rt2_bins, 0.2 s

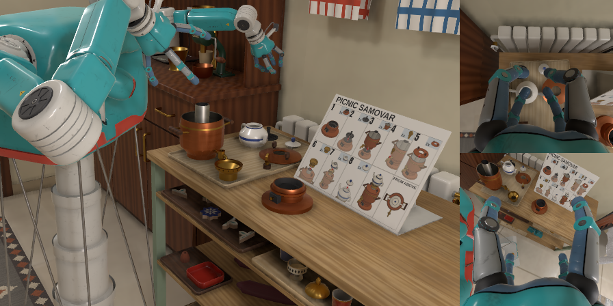R 318 -61 466, 27 73 -62, 68 -60 -41, 126, tips 0 -73 123, 72 0 123, 0 72 123, -72 0 123. L 345 723 304, 38 47 -80, 89 5 45, 36, tips 0 25 123, 25 0 123, 0 -25 123, -25 0 123. Base. Camera 734 -1048 675, -27 89 -36, 95 30 4

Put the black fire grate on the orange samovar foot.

0 128 128 128 128 128 128 0 128 128 128 128 128 128 128 128 128 128 128 128 123 148 111 126 133 157 180 128 128 128 128 128 128 128 128 128 128 128 128 128 128 128
